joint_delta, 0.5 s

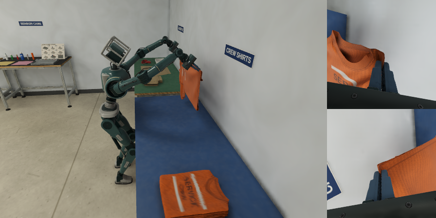R joints 123 34 -93 55 -96 68 -68, 692 -300 1342, 80 0 -60, -60 -1 -80, 3. L joints 123 37 -93 55 -95 68 -71, 686 326 1345, 81 0 -59, 59 0 81, 4. Torso joints 403. Base. Camera 236 -1674 1756, 12 87 -47, 99 -13 1

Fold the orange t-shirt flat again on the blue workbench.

R471528494553484478530498 L470526493550483475526497
